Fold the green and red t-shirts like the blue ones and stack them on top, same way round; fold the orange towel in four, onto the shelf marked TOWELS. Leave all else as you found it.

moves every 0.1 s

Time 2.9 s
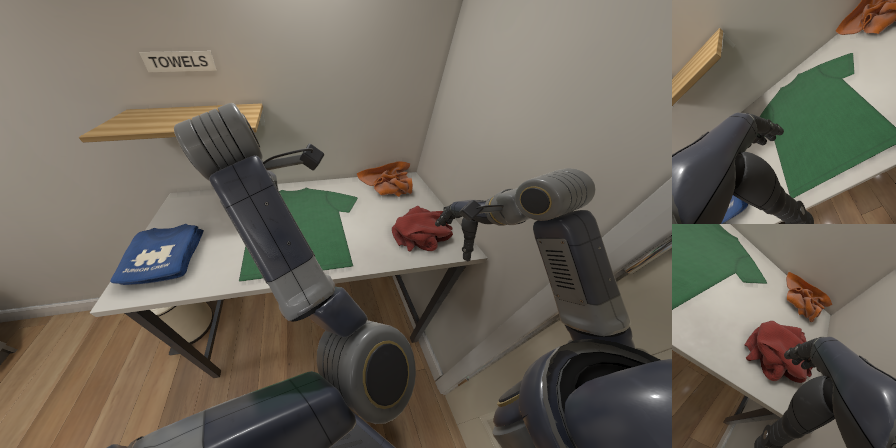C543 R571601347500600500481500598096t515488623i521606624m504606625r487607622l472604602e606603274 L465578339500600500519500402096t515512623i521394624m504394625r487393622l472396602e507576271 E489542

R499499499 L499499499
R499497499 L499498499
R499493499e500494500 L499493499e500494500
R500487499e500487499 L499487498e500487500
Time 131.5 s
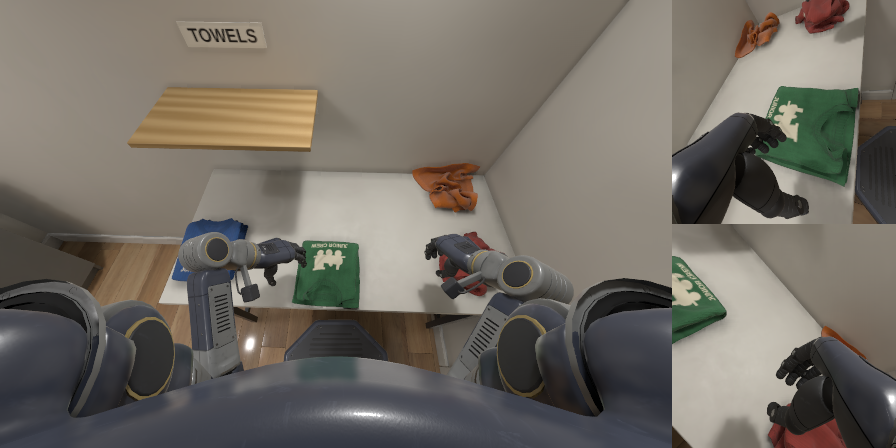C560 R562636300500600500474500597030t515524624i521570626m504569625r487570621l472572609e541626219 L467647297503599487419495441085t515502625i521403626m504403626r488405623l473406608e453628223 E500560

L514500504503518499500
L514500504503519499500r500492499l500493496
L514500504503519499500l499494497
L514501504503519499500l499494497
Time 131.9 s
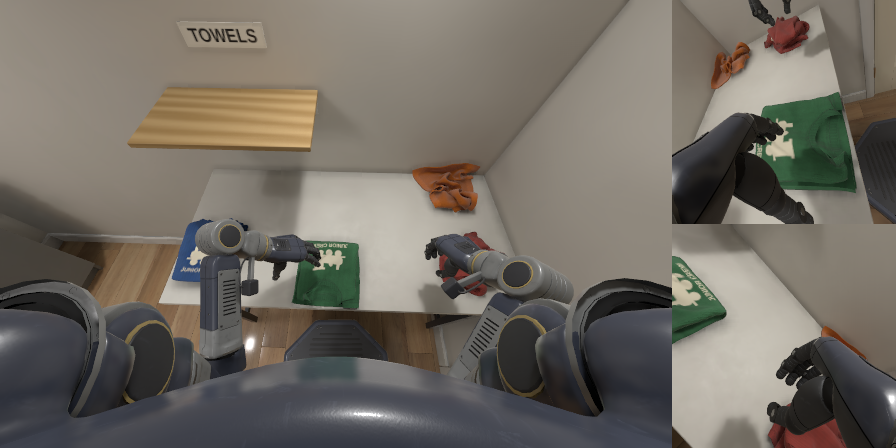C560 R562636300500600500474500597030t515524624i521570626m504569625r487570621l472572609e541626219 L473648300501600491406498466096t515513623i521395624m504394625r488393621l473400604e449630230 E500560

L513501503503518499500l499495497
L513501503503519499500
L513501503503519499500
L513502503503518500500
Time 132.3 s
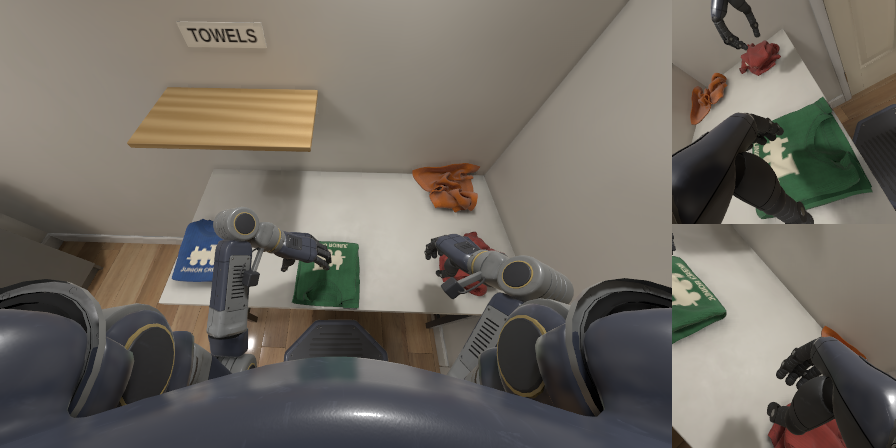C560 R562636300500600500474500597030t515524624i521570626m504569625r487570621l472572609e541626219 L478648301500600495400500494096t515513623i521395624m504394625r488393621l473399604e447631238 E500560

L513502503503518500500
L512502503503519499500
L512502503503519499500
L512503502502519499500
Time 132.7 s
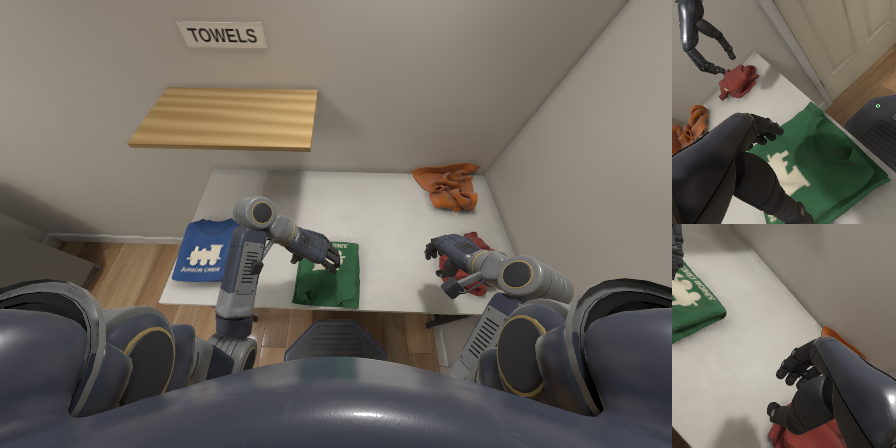C560 R562636300500600500474500597030t515524624i521570626m504569625r487570621l472572609e541626219 L484650303500600499403500523096t515513623i521395624m504394625r488393621l473399604e445631246 E500560

L513505502501519499500
L514507503501519499500
L514510504500519500500
L512514503500519500500
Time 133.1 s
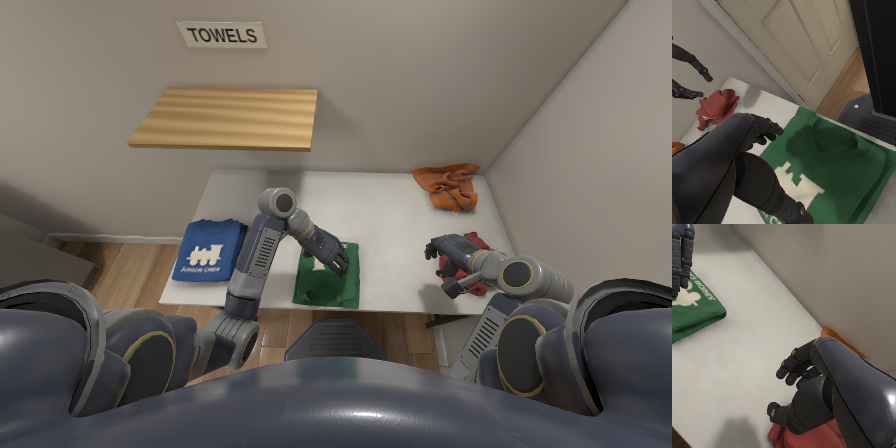C560 R562636300500600500474500597030t515524624i521570626m504569625r487570621l472572609e541626219 L490654305500600500413500550096t515513623i521395624m504394625r488393621l473399604e444631256 E500560

L509518502500517500500
L506523500500513500500
L502526499501508500500
L500523499
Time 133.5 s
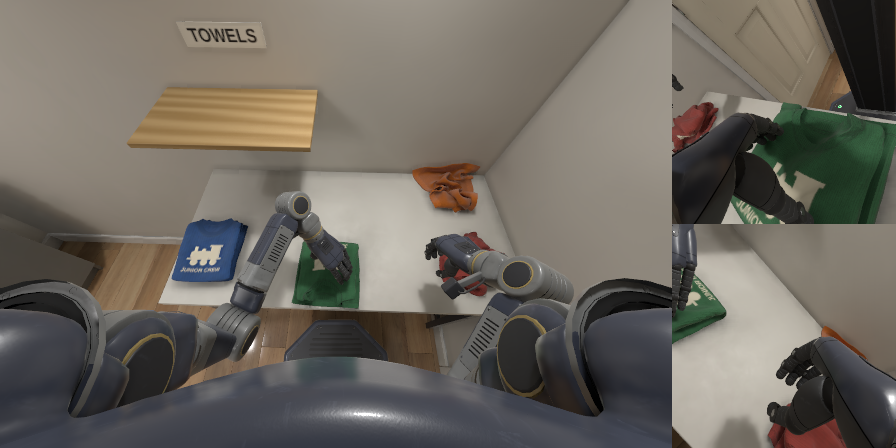C560 R562636299500600500474500597030t515524624i521570626m504569625r487570621l472572609e541626219 L492664305500600500423500564096t515513623i521395624m504394625r488393621l473399604e444630259 E500560

L500517499500501499500
L500509499
hold
hold
hold
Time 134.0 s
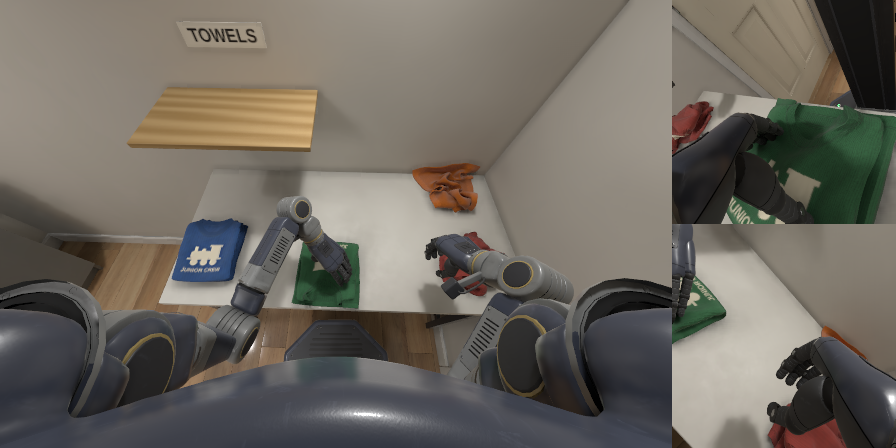C560 R562636299500600500474500597030t515524624i521570626m504569625r487570621l472572609e541626219 L492667305500600500423501564096t515513623i521395624m504394625r488393621l473399604e444630258 E500560

L499501500
L499502500
hold
L500500499
hold
Lm499500500
hold
L500501499
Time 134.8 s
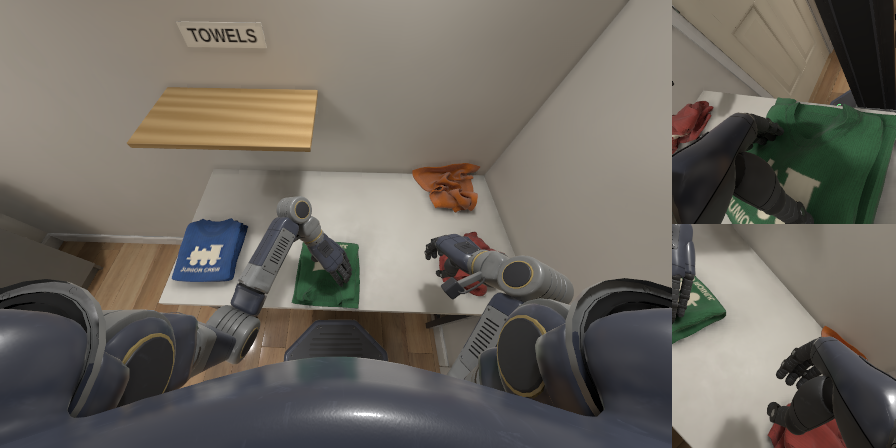C560 R562636299500600500474500597030t515524624i521570626m504569625r487570621l472572609e541626219 L492668306501600500423501564096t515513623i521395624m504394625r488393621l473399604e444630258 E500560

L500502499
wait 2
Lt500499500
hold
L500502500
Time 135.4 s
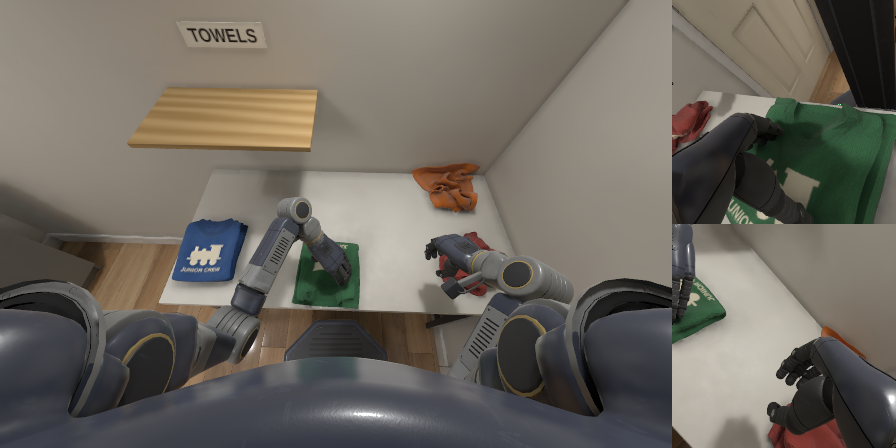C560 R562636300500600500474500597030t515524624i521570626m504569625r487570621l472572609e541626219 L492668305501600500423501564096t515512623i521395624m504394625r488393621l473399604e444630258 E500560

L500503499m501500500
hold
hold
Lt501499500
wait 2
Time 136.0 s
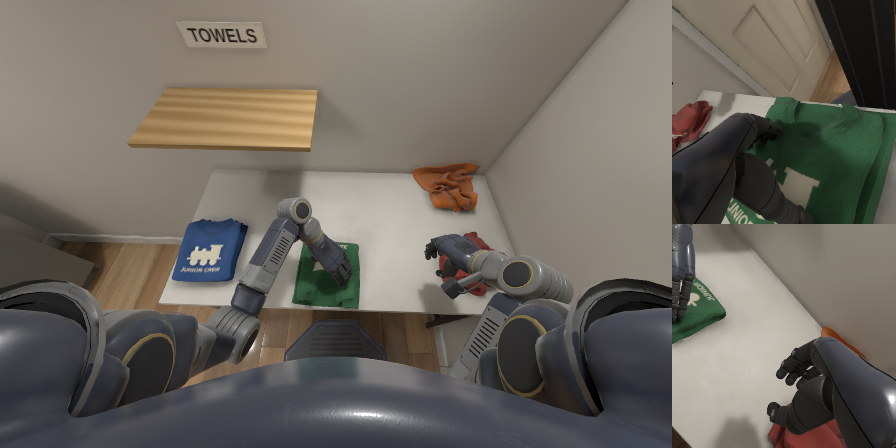C560 R562636300500600500474500597030t515524624i521570626m504569625r487570621l472572609e541626219 L492669306501600500423501564096t515512622i521394624m504393625r488393621l473399604e444630258 E500560

L499501499500499501500
L499501500500497501500
L498501501501493501500t500499500
L497501502501489501500t500498500m499501501r500501500
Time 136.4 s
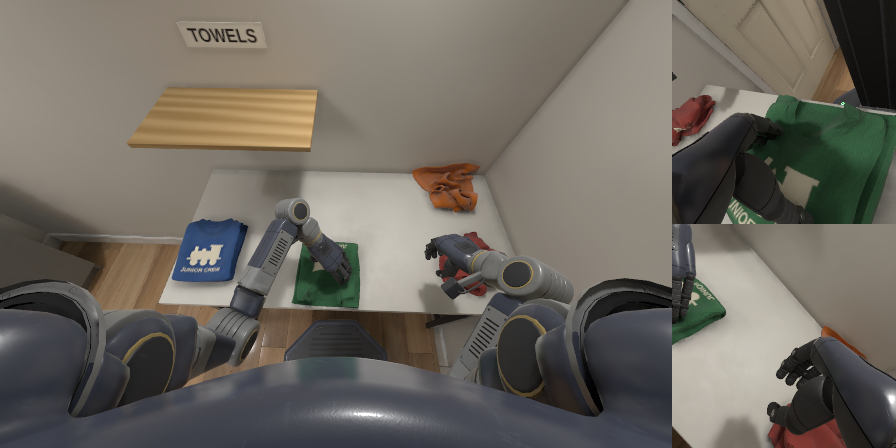C560 R562636300500600500474500597030t515524624i521570626m504569625r487570621l472572609e541626219 L492669306500600500419500559096t515511622i521394624m505392625r488393621l473399604e444630257 E500560

L496501503500486501500t501497500
L495501504500483500500t501497501
L495501504500482500500m499503501
L495501504500482501500t501498501m499504501
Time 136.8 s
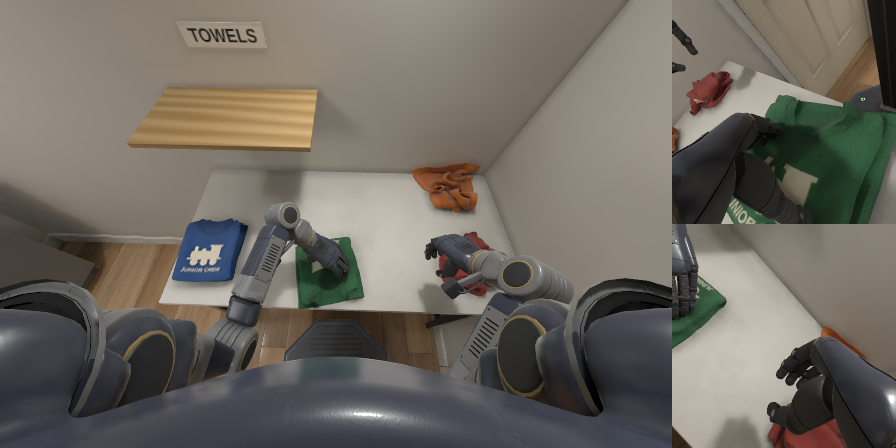C560 R562636300500600500474500597030t515524624i521570626m504569625r487570621l472572609e541626219 L490669308501600499407501538096t515509623i521394624m504392625r488393621l473399604e444631252 E500560

L496501504501482501500t501499500
L496501504501481501500
L495501504500481501500m499504501
L495501504500481501500
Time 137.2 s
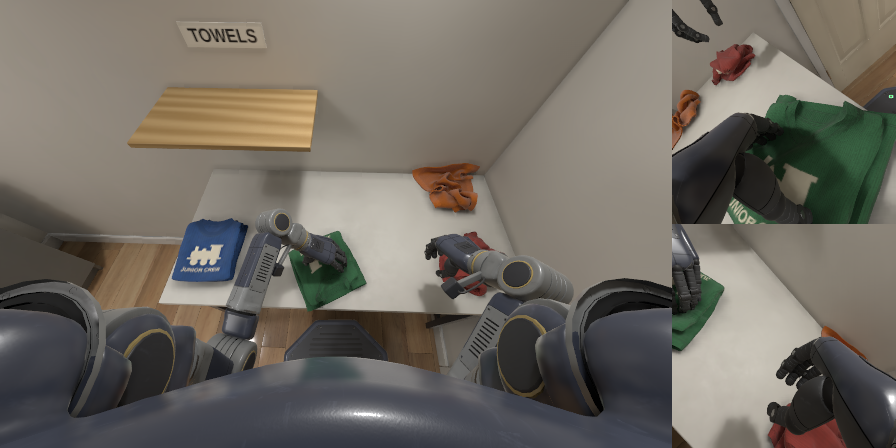C560 R562636300500600500474500597030t515524624i521570626m504569625r487570621l472572609e541626219 L488669310500600500401500512096t516508623i521394624m504393625r488394621l473399604e445631246 E500560

L495501505500481501500
L495501505500482500500m499504500
L495501504500482500500
L495501504500481501500r500499500
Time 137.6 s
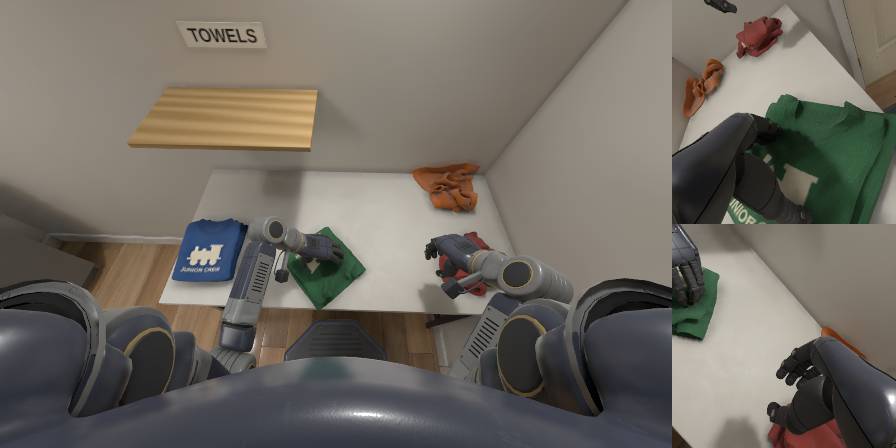C560 R562636300500600500474500597030t515524624i521570626m504569625r487570621l472572609e541626219 L487669312501600500401501485096t516508623i521394624m504395625r488394621l473399604e446631239 E500560

L495501504500481501500
L495500504500482501500
L495500504500482501500m500501500
L495501504500481500500
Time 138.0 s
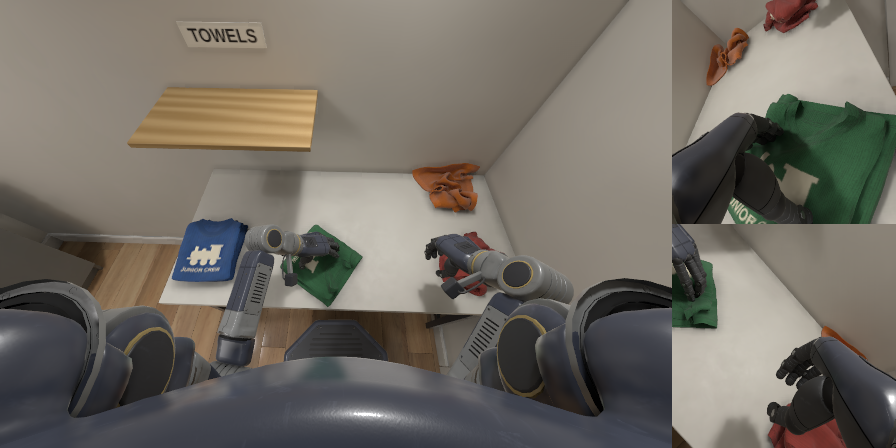C560 R562636300500600500474500597030t515524624i521570626m504569625r487570621l472572609e541626219 L485669314500600500409500460096t516508623i521394624m504395625r488393621l473398604e446630233 E500560

L495501504500481500500
L495500504500482500500m500500501
L495500504500482500500r500501500
L495501504500482501500
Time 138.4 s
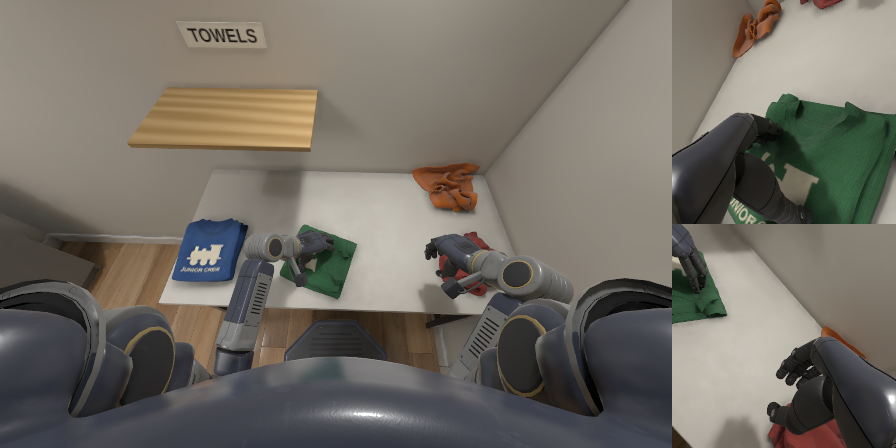C560 R562636300500600500474500597030t515524624i521570626m504569625r487570621l472572609e541626219 L483669316501600500423500436096t516508623i521394624m504394626r488393621l473398604e447629228 E500560

L496500503500483501500m499500500
L497500503500485500500
L497501502500488500500
L498501502500493500500
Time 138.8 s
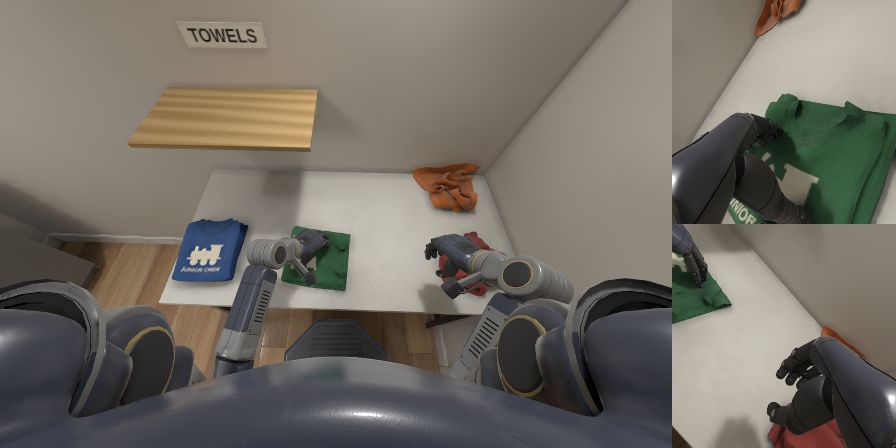C560 R562636300500600500474500597030t515524624i521570626m504569625r487570621l472572609e541626219 L482669317500600500437500422096t516508623i521394624m504394625r488393621l473398603e448629225 E500560

L499500501500496500500
hold
hold
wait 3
L499496499500501500500t500489503i500510501m500505500r500506500l500505503
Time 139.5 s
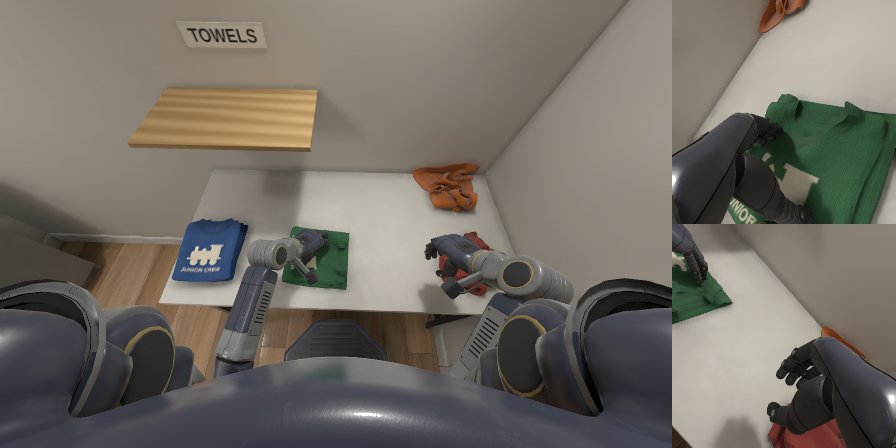C560 R562636300500600500474500597030t515524624i521570626m504569625r487570621l472572609e541626219 L482668318500600500439501421096t516508623i521394624m504394625r488394621l473398603e448628224 E500560

L499490499500502500500t499482502i500517501m500512500r500513500l500510505
L498482500500504500500r500512500l500510505
L498476500500505501500i500513500m500512500r500512500l500511503
L497480501500508501500t500494499i500507500m500512500r500512500l500511502
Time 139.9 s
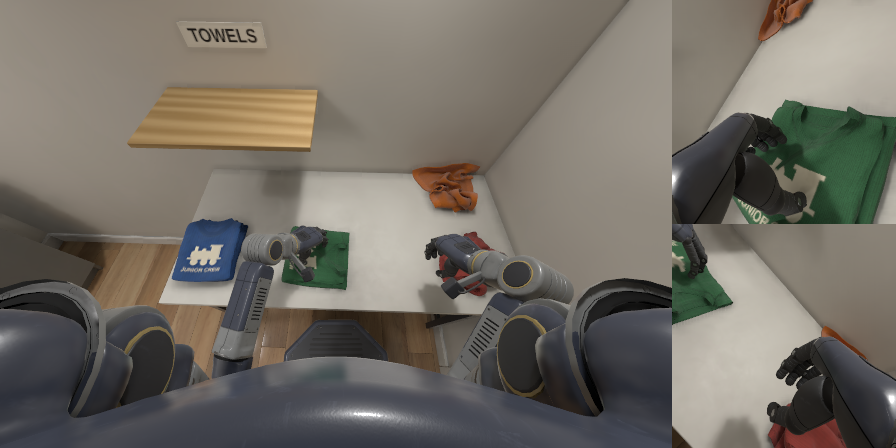C560 R562636300500600500474500597030t515524624i521570626m504569625r487570621l472572609e541626219 L481662318500600500435500424067t515491625i521412625m504406625r488407621l473410609e447629227 E500560

L496489501500511500500t500495499i500506500m500512500r500512500l500506501
L495495501500512499500t500499499i500505500m500510500r500505500l500504500
L494497500500512500500t500498500m500505500r500505500
L494497500500512500500t500497500i500503500m500501500
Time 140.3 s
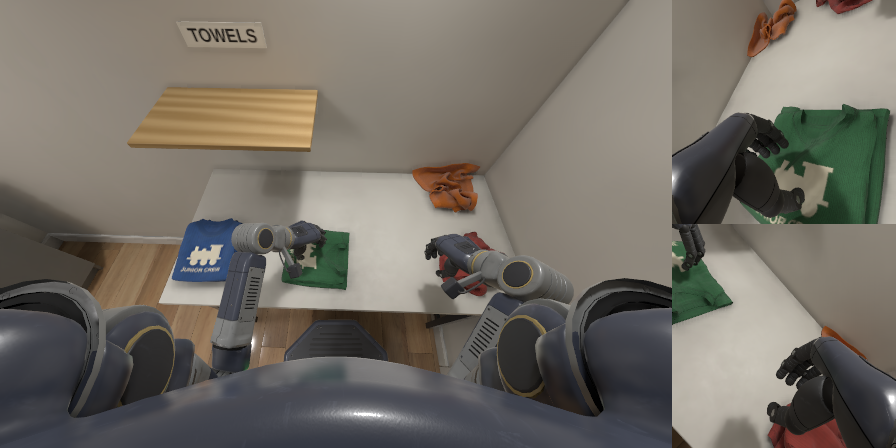C560 R562636300500600500474500597030t515524624i521570626m504569625r487570621l472572609e541626219 L479658318500600500422500437053t515488624i521419625m504419625r488417621l473418609e447630232 E500560

L493497501500512500500t501485499i500507500m500503500
L492497501500512500500t500497500i500502500m500502500
L492497501500512500500t500503500i500499500m500501500
L492498500500513500500
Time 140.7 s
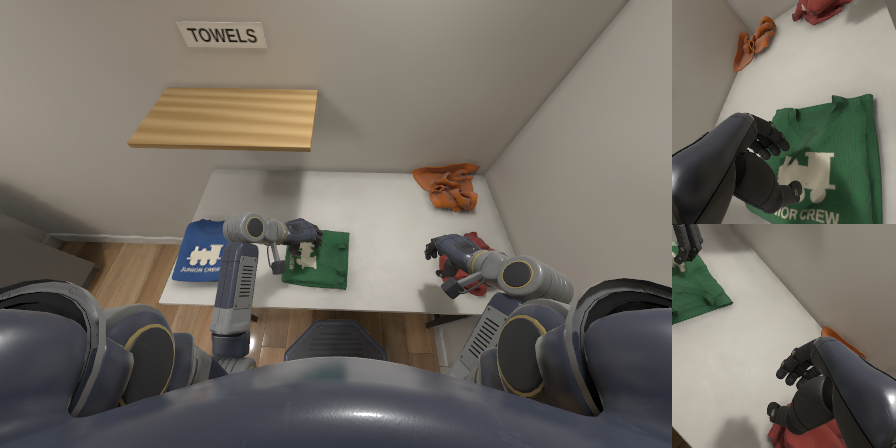C560 R562636300500600500474500597030t515524624i521570626m504569625r487570621l472572609e541626219 L476657319500600500412500452045t515481624i521423625m504421625r488420621l473418609e447631237 E500560

L491498500500513500500
L491498501499512500500
L491499501499512500500
L491499500500512500500
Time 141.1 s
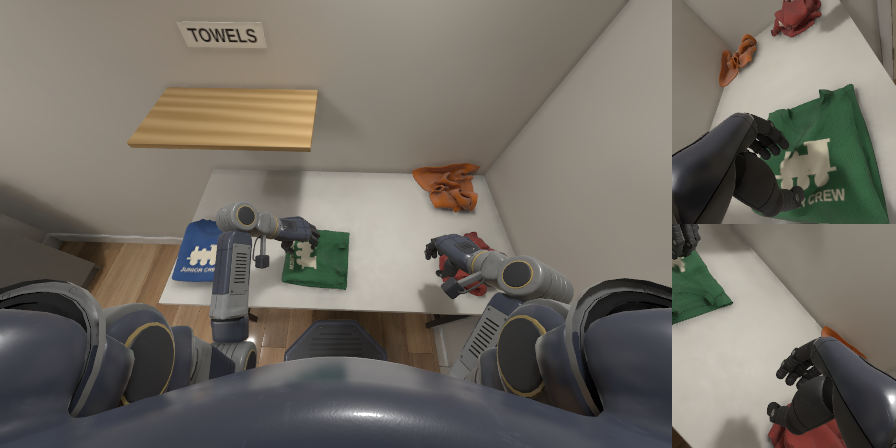C560 R562636300500600500474500597030t515524624i521570626m504569625r487570621l472572609e541626219 L472657319500600500405500467050t515486624i521421625m504421625r488420621l473418609e446631244 E500560

L490499500500512500500
L490499500500512500500
L490500499500512500500
L490502499500512499500
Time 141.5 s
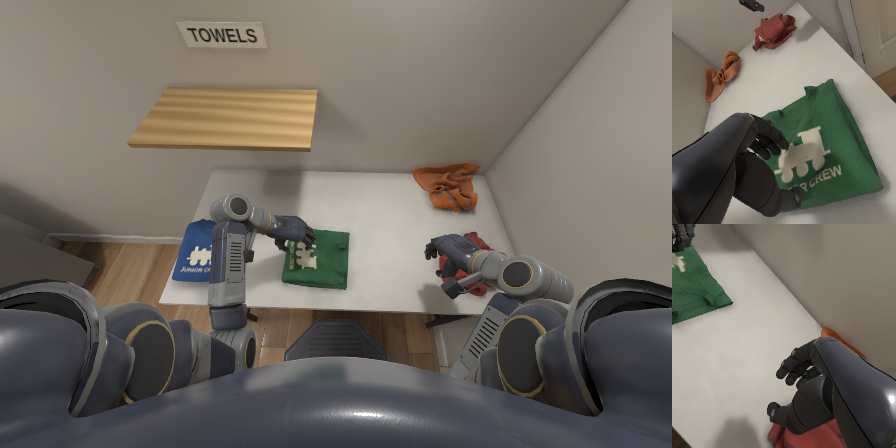C560 R562636300500600500474500597030t515524624i521570626m504569625r487570621l472572609e541626219 L468657320500600500401500488050t515486624i521421625m504421625r488420621l473418609e445631249 E500560

L490504499500512497500
L490506499500510496500
L490508499500508496500
L493507500500506497500
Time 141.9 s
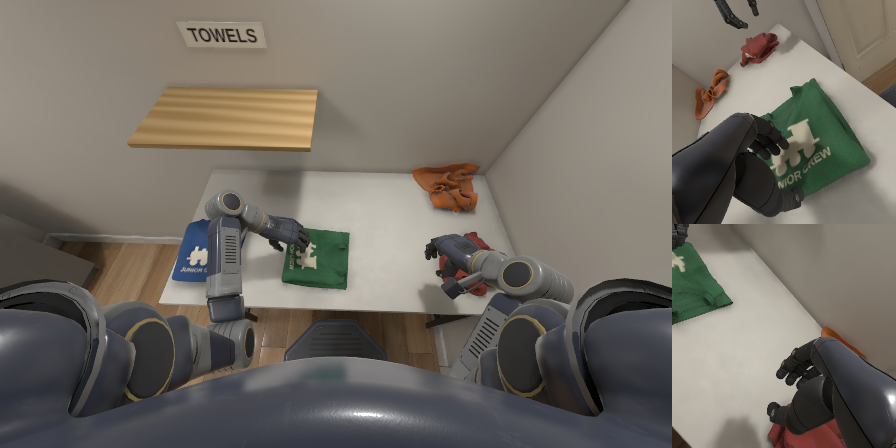C560 R562636299500600500474500597030t515524624i521570626m504569625r487570621l472572609e541626219 L464659319506600499400506503050t515486624i521421625m504421625r488420621l473418609e443631253 E500560

L496504500500504499500
R500500499 L498501499
hold
hold
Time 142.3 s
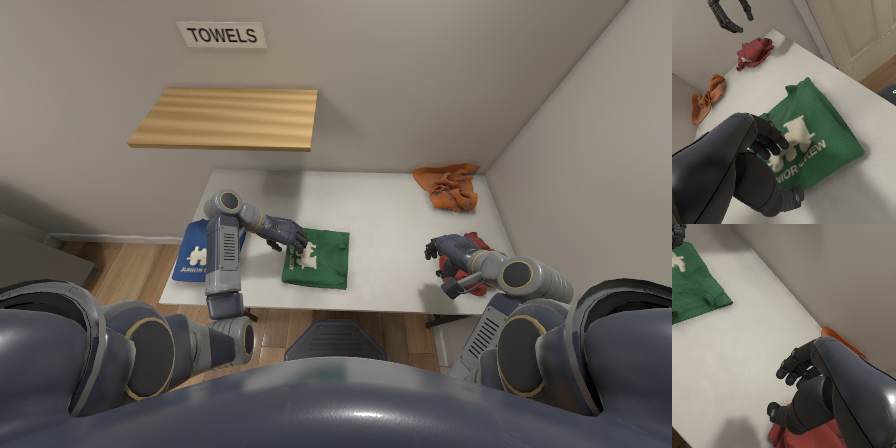C560 R562636299500600500474500597030t515524624i521570626m504569625r487570621l472572609e541626219 L462660320507600499400507507050t515486624i521421625m504421625r488420621l473418609e443631254 E500560

L500503499
L501506499500500499500
L501510499
L500512499
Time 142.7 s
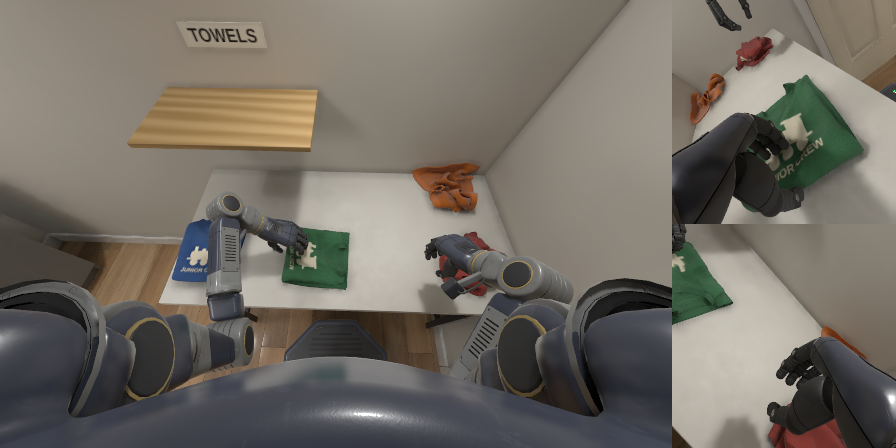C560 R562636299500600500474500597030t515524624i521570626m504569625r487570621l472572609e541626219 L463664319508600499401508507050t515486624i521421625m504421625r488420621l473418609e443631253 E500560

L500513500
L500513500501500499500
L500510499
L500507499
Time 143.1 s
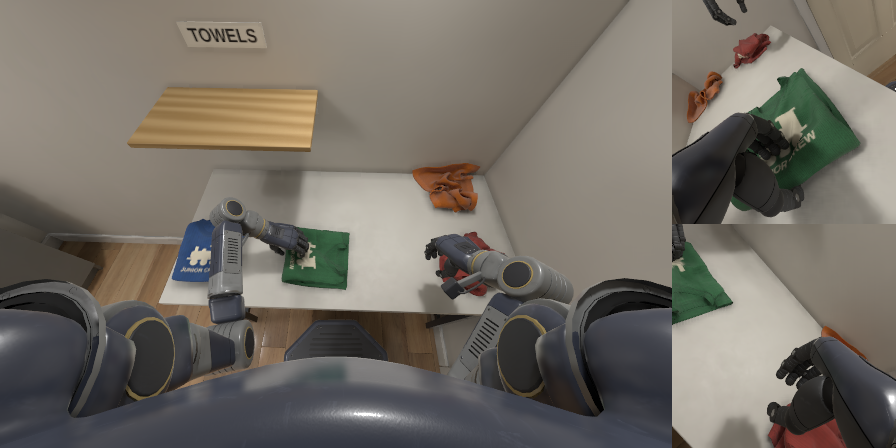C560 R562636299500600500474500597030t515524624i521570626m504569625r487570621l472572609e541626219 L463669320509600500401509507050t515486624i521420625m504420625r488420621l473418609e443631252 E500560

L500504500
hold
hold
L501501499t500496500i500504500m500504500r500504500l500504500
L502501499t500495500i500505500m500505500r500505500
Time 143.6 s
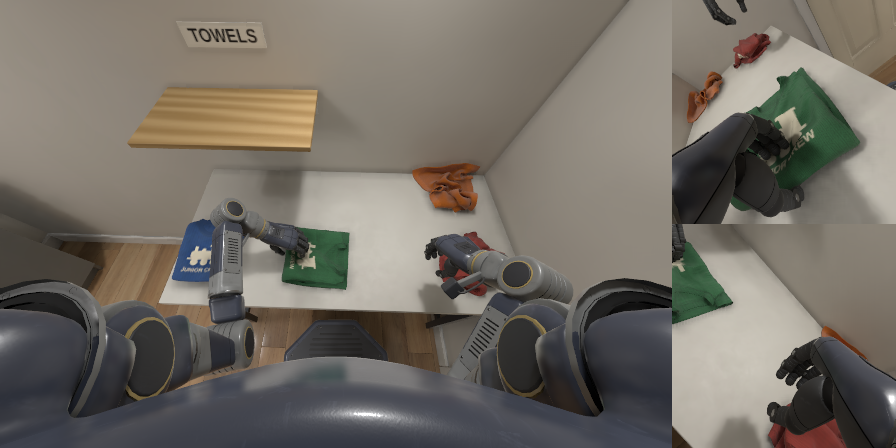C560 R562636300500600500474500597030t515524624i521570626m504569625r487570621l472572609e541626219 L463669320509600500401509507050t515485624i521421625m504421625r488421621l473419609e443631252 E500560

L503501499m500505500l500504500
L503501499t500496500i500504500m500505500r500505500l500504500
L502501499t500496500i500504500m500505500r500505500l500504500
L502502499i500504500m500505500r500505500l500504500
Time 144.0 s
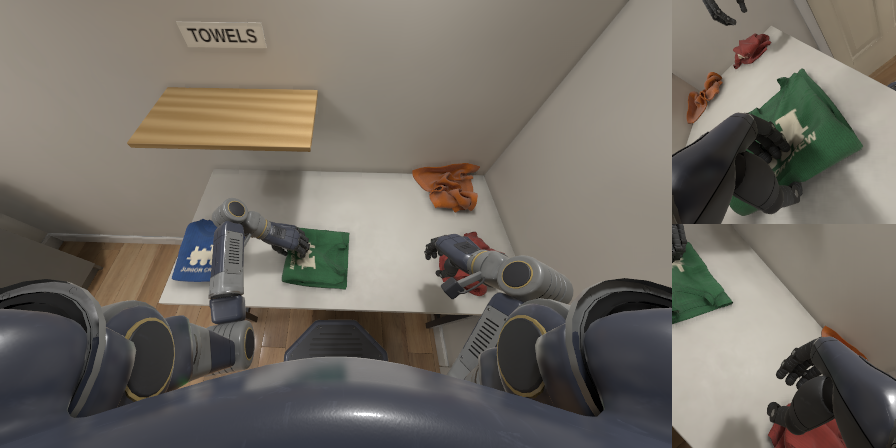C560 R562636300500600500474500597030t515524624i521570626m504569625r487570621l472572609e541626219 L464669320509600500401509507039t515480624i521425625m504427625r488427621l473424609e444631252 E500560

L503502499t500497500i500504500m500505500r500505500l500505500
L503501499t500497500i500504500m500505500r500505500
L502501499t500496500i500504500m500505500r500505500l500505500
L502502499t500496500i500504500m500505500r500505500l500505500
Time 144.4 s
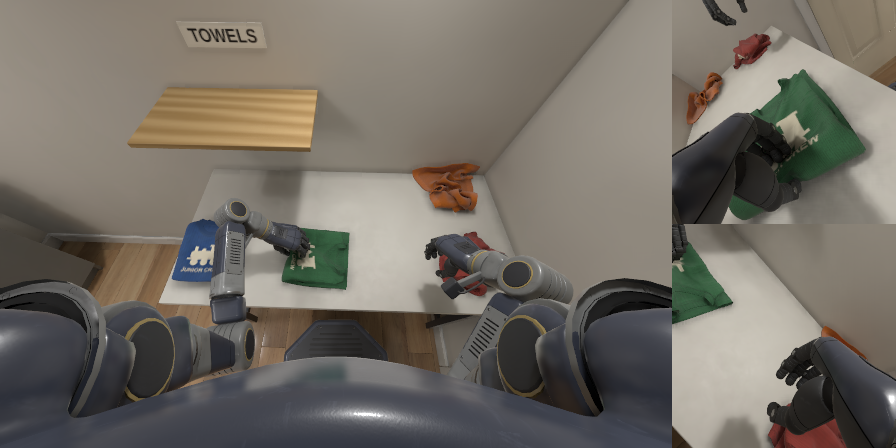C560 R562636300500600500474500597030t515524624i521570626m504569625r487570621l472572609e541626219 L465669320509600500401509507030t515476624i521430625m504433625r488433621l472429609e444631252 E500560

L503502499t500496500m500505500r500505500l500505500
Lt500496500i500503500m500505500r500505500l500505500
L502502499t500496500i500503501m500505500r500505500l500505500
L502502499t500496500m500505500r500505500l500505500
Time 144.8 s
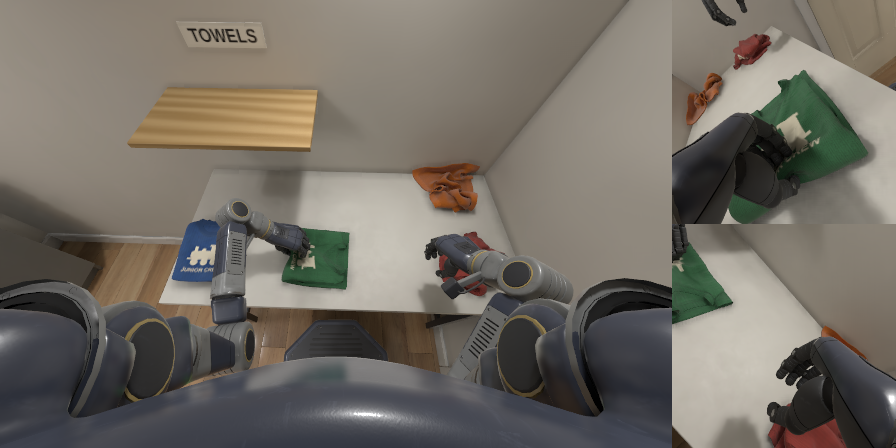C560 R562636300500600500474500597030t515524624i521570626m504569625r487570621l472572609e541626219 L466669320509600500401509507021t515472624i521434625m504438625r488439622l472436609e444631252 E500560

L502502499t500495500i500503501m500505500r500505500l500505500
L502502499t500495500i500505500m500505500r500505500l500506500
L502502499t500495500i500505500m500506500r500505500l500506500
Lt500495500i500505500m500506500r500505500l500506500
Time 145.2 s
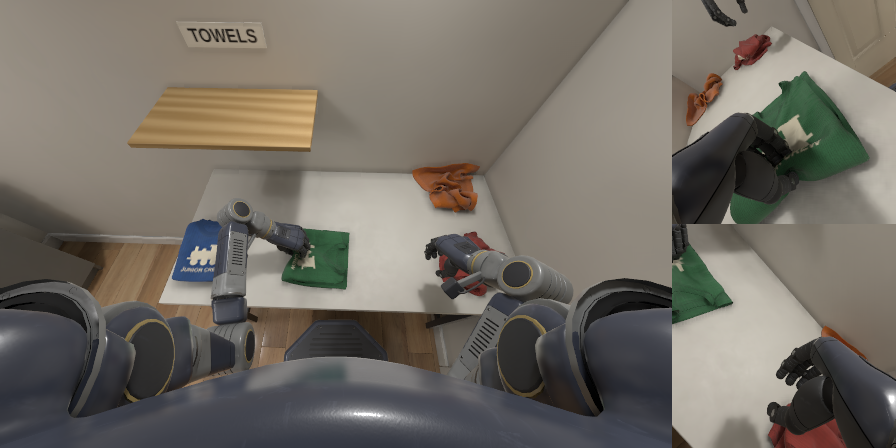C560 R562636300500600500474500597030t515524624i521570626m504569625r487570621l472572609e541626219 L467669320509600500401509507011t515467625i521439625m504443626r488445622l472443609e444631252 E500560

Lt500495500i500505500m500506500r500505500l500506500
Lt500494500i500505500m500507499r500505500l500506500
Lt500494500i500506500m500507499r500505500
Lt500492500i500506500m500503499l501503500
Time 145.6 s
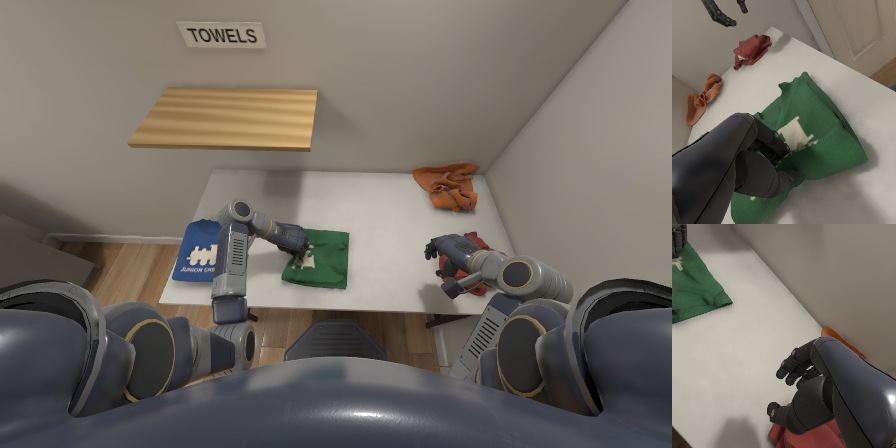C560 R562636300500600500474500597030t515524624i521570626m504569625r487570621l472572609e541626219 L467669320509600500401509507005t515465626i521444626m503448627r488451622l472450610e444631252 E500560

Lt500496499i500507500
Lt500494498m501504498
Lt501482494i499509496m501508497
Lt502471489i499513494m501510495
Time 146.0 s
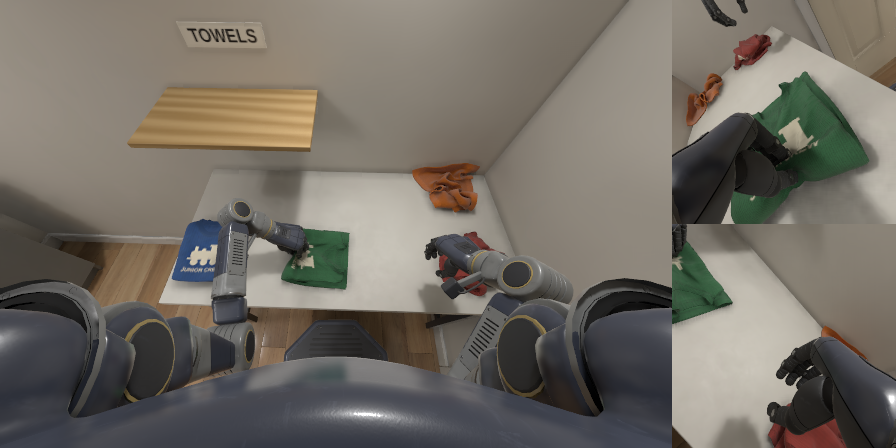C560 R562636300500600500474500597030t515524624i521570626m504569625r487570621l472572609e541626219 L467669320509600500401509507002t515465626i521448626m504448626r488453622l473451610e444631252 E500560

Lt504464484i499516492m501512494
Lt504464484
L500503499i498516492
hold
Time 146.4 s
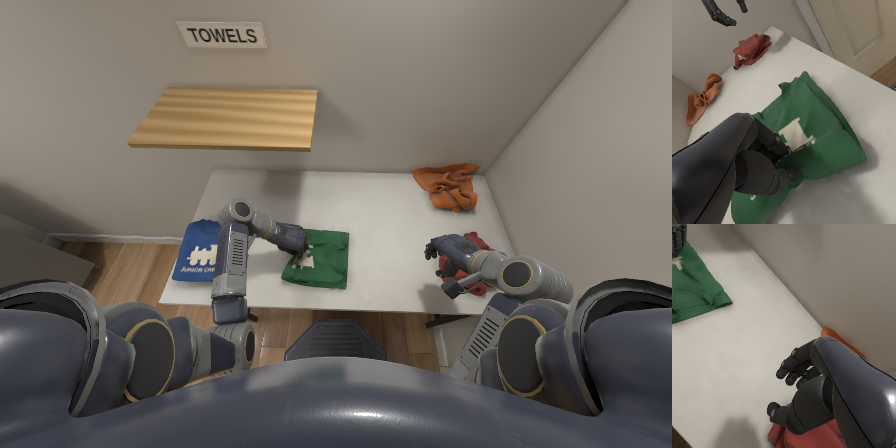C560 R562636300500600500474500597030t515524624i521570626m504569625r487570621l472572609e541626219 L467669320509600500401509507000t515463625i523446626m503449626r488453622l473451610e444631252 E500560

L500503499499500500500
hold
Lt503468486i496516493m502510495r499499500l499499500
L499502499t501484494i498503498m501498499r498488502l499492501
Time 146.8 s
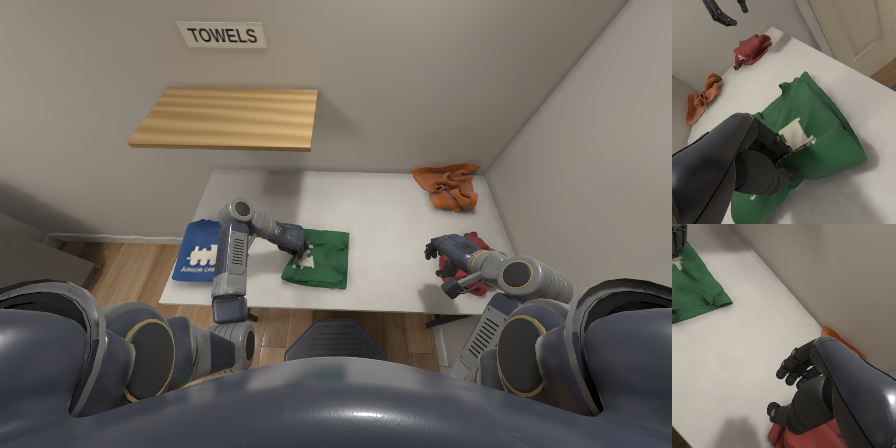C560 R562636300500600500474500597030t515524624i521570626m504569625r487570621l472572609e541626219 L468669320509600499401509507000t516463625i522446626m504449626r488453622l473451610e444631252 E500560

L498501499t500511499i499483501m500480501r499476502l497475502
L498501499t500526499i501474499m499469500r499471500l500471501
L498501499t500530499i499474499m500473499r501479499l501477499
L498501499t500521499i499477497m500480497r502490498
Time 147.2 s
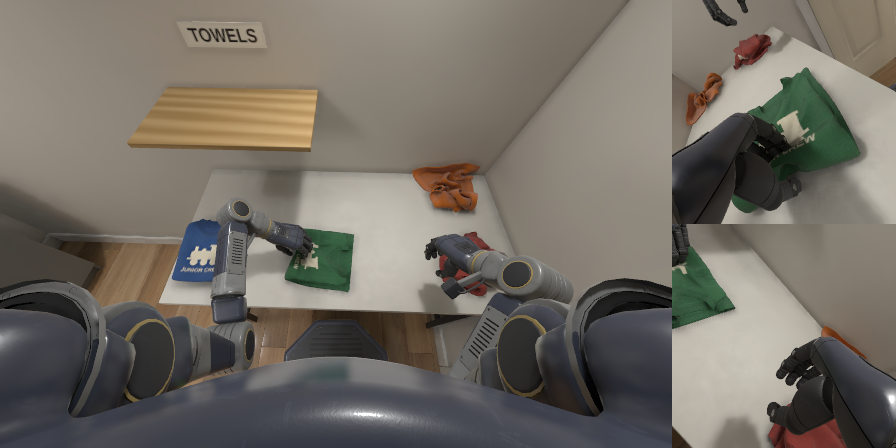C560 R562636300500600500474500597030t515524624i521570626m504569625r487570621l472572609e541626219 L467669320509600499401509507044t515482625i521424626m504423626r486425623l471423611e444631252 E500560

Lt500507500i499486498m501488497r501492499l501492498
L498500499i500491498m501492498
Lm500499500
L498500499i500499500m500505502
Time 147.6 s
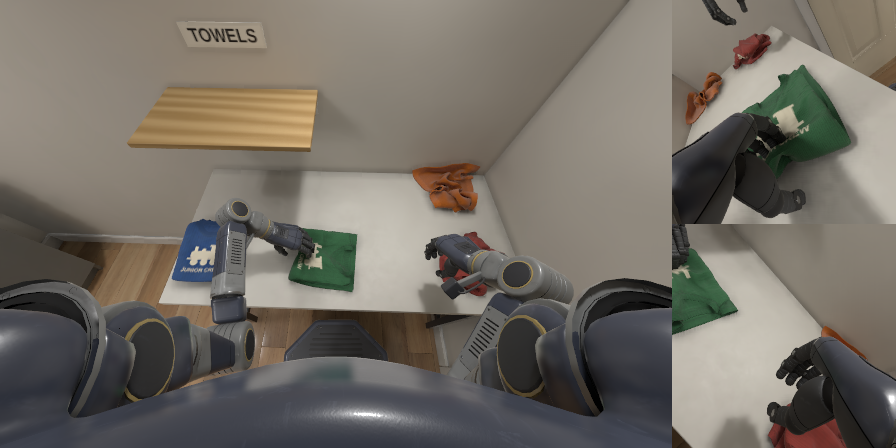C560 R562636299500600500474500597030t515524624i521570626m504569625r487570621l472572609e541626219 L466669320509600499401509507064t515489625i521410623m504411623r487417622l472415609e444631252 E500560

L498500499i500502501
Li500503501m500505501
L498499500i500504501m500504500
L498500500i500504501m500504500
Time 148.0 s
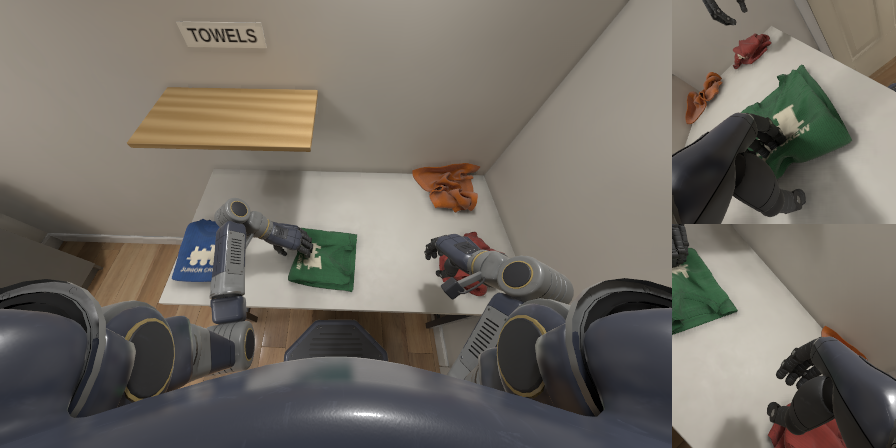C560 R562636299500600500474500597030t515524624i521570626m504569625r487570621l472572609e541626219 L465669320509600499401509507059t515489625i521413624m504416625r487417622l472415609e444631252 E500560

L498500499i500504501
L498500499i500504501
L498500499
L498500500
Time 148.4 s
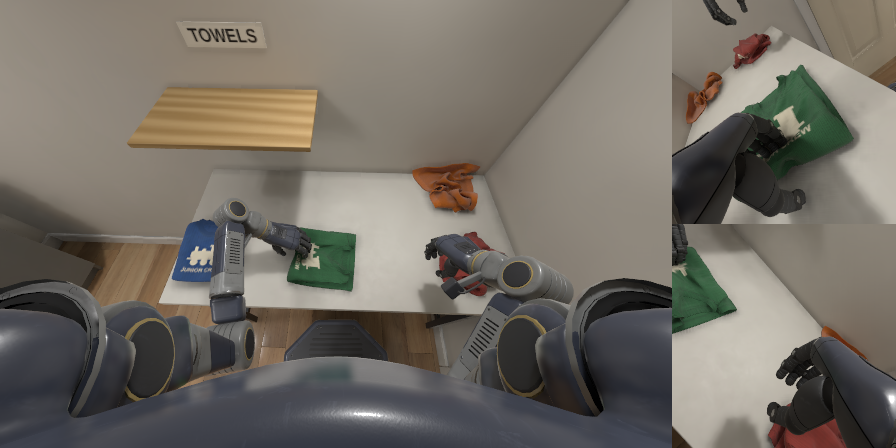C560 R562636299500600500474500597030t515524624i521570626m504569625r487570621l472572609e541626219 L464669320509600499401509507056t515489625i521417626m504419625r487417622l472415609e444631252 E500560

L498500500i500502500
hold
L499499499
L499494499i501501500m499500500
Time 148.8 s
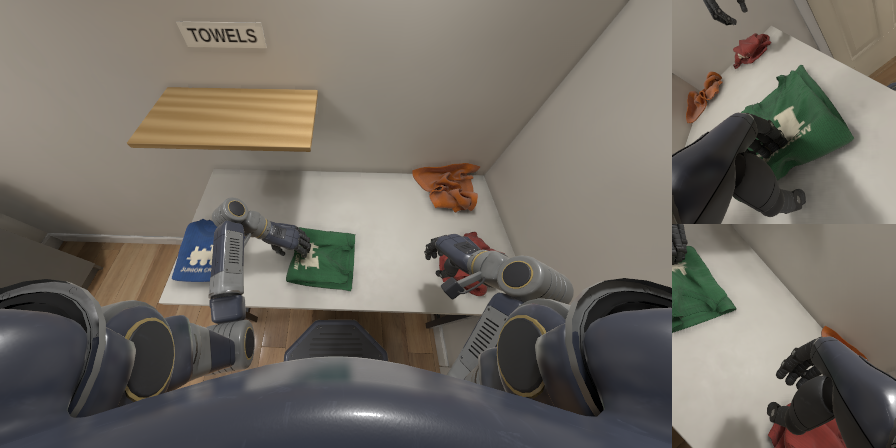C560 R562636299500600500474500597030t515524624i521570626m504569625r487570621l472572609e541626219 L464669320509600499401509507056t515489625i521418626m504419625r487417622l472415609e443631252 E500560

L499489499
L500484500m500499500
L500482499i500499500
L499484499
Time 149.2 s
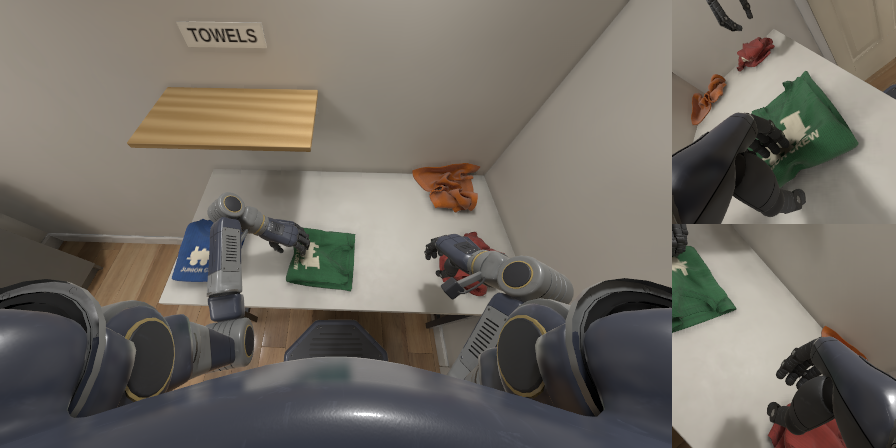C560 R562636299500600500474500597030t515524624i521570626m504569625r487570621l472572609e541626219 L464663320509600499401509507056t515489625i522419626m504418625r487417622l472415609e443631253 E500560

L499489499
L500494499
L500498499
hold
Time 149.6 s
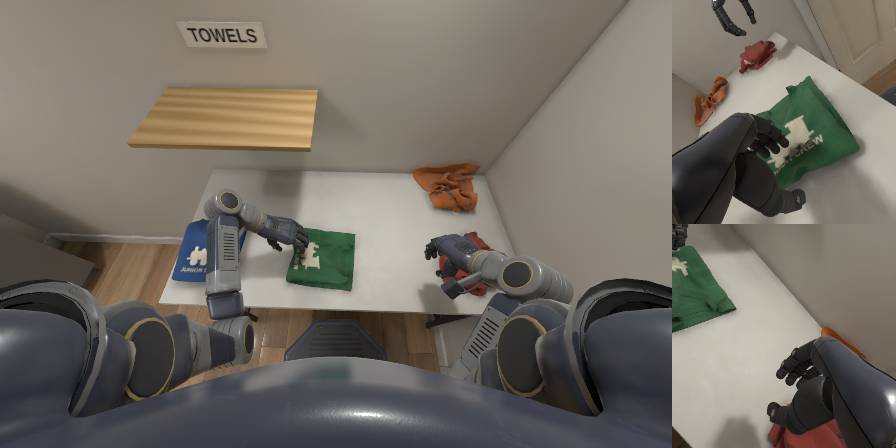C560 R562636299500600500474500597030t515524624i521570626m504569625r487570621l472572609e541626219 L463660320509600499401509507056t515489625i521418626m504418625r487417622l472415609e443631254 E500560

hold
L502499499t500506500i500494500m500493500r500494500l500494500
L505498499500501501500t500514500i500485500m500485500r500485500l500487497
L509497499501502501500t500522499i500478499m500478500r500480500l500483493
L513495499501502502500t500518498m500482499l501490495
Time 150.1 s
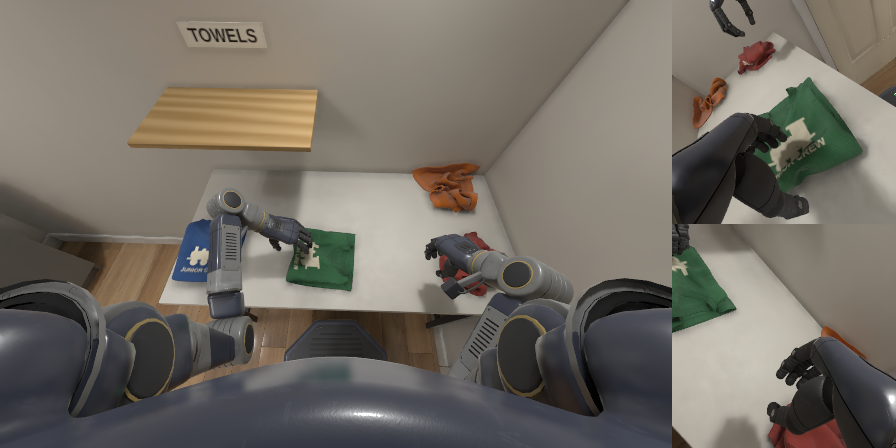C560 R562636299500600500474500597030t515524624i521570626m504569625r487570621l472572609e541626219 L465659320508600499401508508083t515502625i522403626m504404626r487403622l472404607e443631254 E500560

L516495498500503503500i500491498m500490499r500491499l500493496
L518496498500503503500r500495499l499494497
L518497498501503502500r500497500
L518497497501503502500
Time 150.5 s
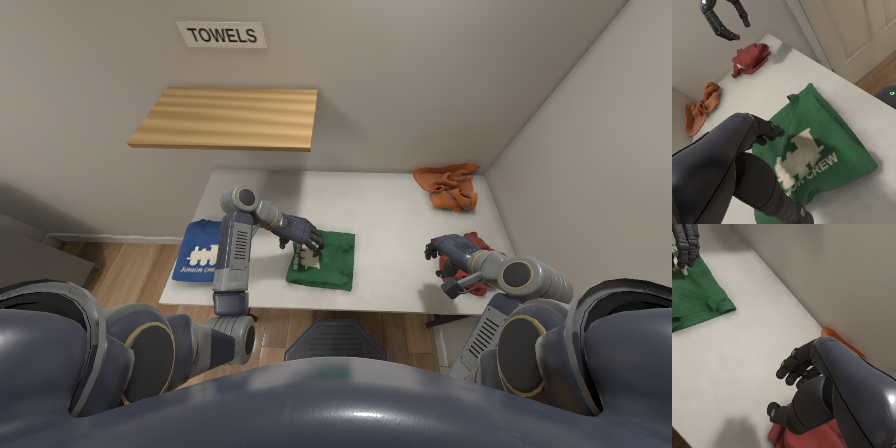C560 R562636299500600500474500597030t515524624i521570626m504569625r487570621l472572609e541626219 L473658319504600500401504513096t515512623i521397625m504394625r487393621l472397603e443631255 E500560

L518498497500504503500
L519499497500504503500
L520500497500503501500
L521501497500503500500
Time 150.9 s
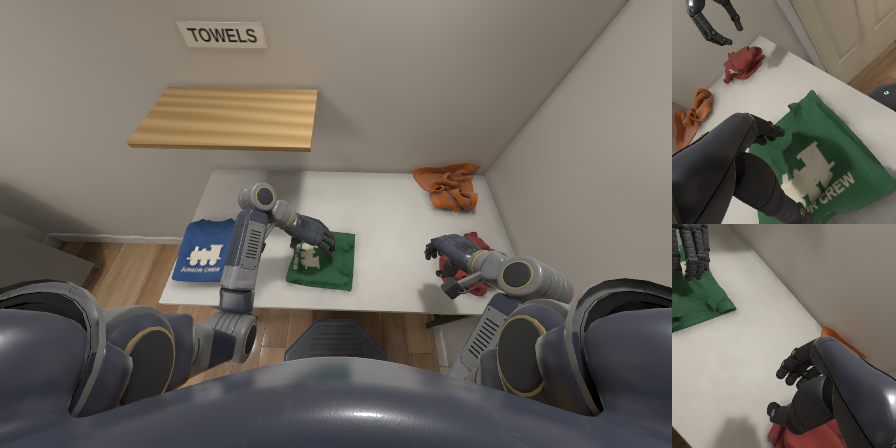C560 R562636299500600500474500597030t515524624i521570626m504569625r487570621l472572609e541626219 L481657318500600500402500518096t515512623i521397625m504394625r487393622l472395602e444630257 E500560

L521503496501503500500
L520504496501503500500e498500503
L514505497500503499500
L508507499500503499500
